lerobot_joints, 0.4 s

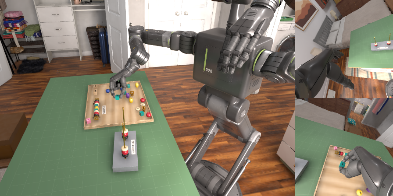R joints 90 75 -95 134 45 -81 114, 421 -305 125, 22 22 -95, 72 -69 0, 5, tips 15 33 124, 15 62 125, 7 44 64, -10 42 56, -22 41 51. L joints 132 53 -76 112 98 -105 60, 362 218 438, 0 0 -100, -100 0 0, 96, tips 15 12 123, 21 -106 124, 4 -106 125, -13 -107 122, -28 -104 102. Torso joints 312. Base. Camera 887 484 643, -55 -66 -51, -77 64 0
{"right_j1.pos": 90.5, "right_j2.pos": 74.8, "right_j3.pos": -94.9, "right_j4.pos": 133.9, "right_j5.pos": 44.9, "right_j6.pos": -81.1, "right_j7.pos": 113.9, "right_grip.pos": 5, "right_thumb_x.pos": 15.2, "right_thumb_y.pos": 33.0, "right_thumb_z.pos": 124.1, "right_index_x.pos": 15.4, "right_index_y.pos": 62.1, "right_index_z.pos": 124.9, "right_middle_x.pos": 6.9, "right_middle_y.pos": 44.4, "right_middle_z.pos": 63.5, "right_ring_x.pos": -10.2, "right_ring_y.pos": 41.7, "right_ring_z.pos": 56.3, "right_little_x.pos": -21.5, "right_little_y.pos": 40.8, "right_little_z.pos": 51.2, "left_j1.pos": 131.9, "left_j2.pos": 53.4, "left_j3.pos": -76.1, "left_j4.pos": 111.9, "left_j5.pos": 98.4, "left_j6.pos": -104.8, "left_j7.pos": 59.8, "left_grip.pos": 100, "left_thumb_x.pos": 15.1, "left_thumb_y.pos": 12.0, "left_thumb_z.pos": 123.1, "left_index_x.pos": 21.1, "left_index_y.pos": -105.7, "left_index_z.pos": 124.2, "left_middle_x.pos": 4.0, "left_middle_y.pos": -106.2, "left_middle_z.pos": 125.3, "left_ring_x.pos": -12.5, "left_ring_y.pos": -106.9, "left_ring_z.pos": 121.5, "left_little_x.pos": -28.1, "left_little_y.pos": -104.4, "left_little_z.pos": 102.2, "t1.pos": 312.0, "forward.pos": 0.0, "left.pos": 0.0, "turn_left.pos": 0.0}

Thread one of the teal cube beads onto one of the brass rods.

{"right_j1.pos": 94.5, "right_j2.pos": 58.1, "right_j3.pos": -87.9, "right_j4.pos": 126.9, "right_j5.pos": 53.6, "right_j6.pos": -90.5, "right_j7.pos": 114.3, "right_grip.pos": 0, "right_thumb_x.pos": 16.1, "right_thumb_y.pos": 42.9, "right_thumb_z.pos": 121.5, "right_index_x.pos": 17.3, "right_index_y.pos": 52.8, "right_index_z.pos": 122.3, "right_middle_x.pos": 6.9, "right_middle_y.pos": 45.4, "right_middle_z.pos": 62.5, "right_ring_x.pos": -10.2, "right_ring_y.pos": 43.7, "right_ring_z.pos": 55.3, "right_little_x.pos": -21.5, "right_little_y.pos": 41.8, "right_little_z.pos": 51.2, "left_j1.pos": 131.4, "left_j2.pos": 53.8, "left_j3.pos": -76.3, "left_j4.pos": 112.6, "left_j5.pos": 98.2, "left_j6.pos": -104.3, "left_j7.pos": 60.1, "left_grip.pos": 100, "left_thumb_x.pos": 15.1, "left_thumb_y.pos": 12.0, "left_thumb_z.pos": 123.1, "left_index_x.pos": 21.1, "left_index_y.pos": -105.6, "left_index_z.pos": 124.2, "left_middle_x.pos": 4.0, "left_middle_y.pos": -106.2, "left_middle_z.pos": 125.3, "left_ring_x.pos": -12.5, "left_ring_y.pos": -106.9, "left_ring_z.pos": 121.5, "left_little_x.pos": -28.1, "left_little_y.pos": -104.4, "left_little_z.pos": 102.2, "t1.pos": 316.7, "forward.pos": 0.0, "left.pos": 0.0, "turn_left.pos": 0.0}
